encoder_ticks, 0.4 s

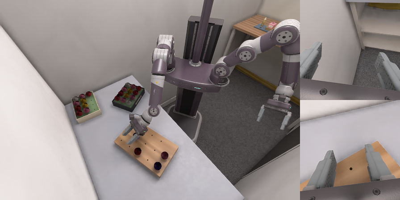R joints -11 31 42 65 -94 36 -54, 650 -206 131, 66 -47 -58, -58 -81 0, 52. L joints 76 30 -4 130 78 50 3, 304 484 175, 75 -8 -66, -40 -85 -35, 94. Torso joints 671. Base. Camera 929 93 904, -57 -29 -77, -39 92 -5
1921,2404,2526,2791,984,2463,1431,52,2918,2393,2005,3530,2930,2618,2079,94,671,0,0,2048

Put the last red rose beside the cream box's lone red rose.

1852,2479,2484,2739,1014,2468,1400,52,2919,2393,2005,3530,2929,2619,2079,94,671,0,0,2048
